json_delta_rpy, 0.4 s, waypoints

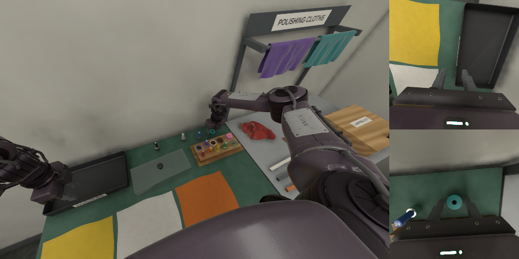R 602 -353 22, 14 0 -99, 1 -100 0, 53. L 434 318 172, 0 0 -100, 100 1 0, 39. Base. Camera 129 -30 683, 61 -25 -75, -38 -92 0

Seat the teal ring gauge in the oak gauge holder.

{"right": {"position": {"x": 0.9, "y": -0.1, "z": 0.1}, "rotation": {"roll": 0.0, "pitch": 0.0, "yaw": -0.4}, "grip": 0.00}, "left": {"position": {"x": 0.2, "y": 0.0, "z": -0.1}}, "base": {"forward": 0.2, "left": 0.2, "turn_left": 0.0}}
